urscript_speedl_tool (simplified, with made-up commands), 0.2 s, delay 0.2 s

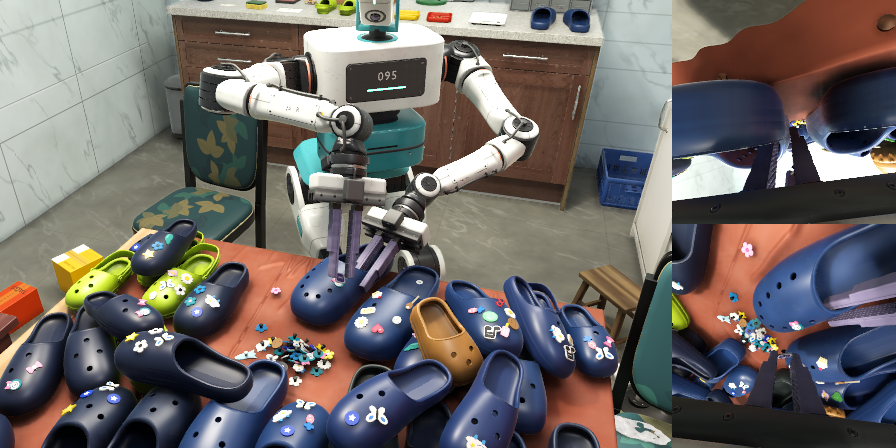R 8 619 858, -7 85 -53, 95 22 22, 19. L 43 695 925, -54 36 -76, 82 0 -58, 18. Camera 732, 0 52 85, 100 0 0

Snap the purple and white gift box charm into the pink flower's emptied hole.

right: speedl(in_tool([0.067, 0.057, -0.005, 0.02, 0.04, 0.00]), a=5)
right: rq_move(221)
left: speedl(in_tool([0.000, 0.000, 0.000, 0.00, 0.00, 0.00]), a=5)
left: rq_move(220)
